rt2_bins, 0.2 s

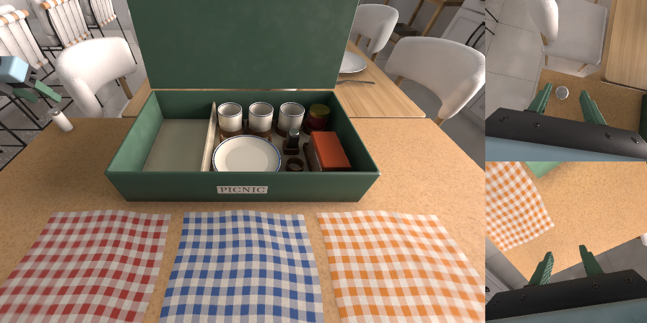R 466 -441 186, 1 0 -100, 96 -27 1, 50. L 725 524 105, 46 -2 -89, 0 -100 2, 54. Base. Head 0 48. Camera 242 0 390, 67 0 -74, 0 -100 0

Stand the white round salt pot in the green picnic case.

0 128 128 128 128 128 128 140 128 128 126 128 128 128 131 128 128 128 128 128
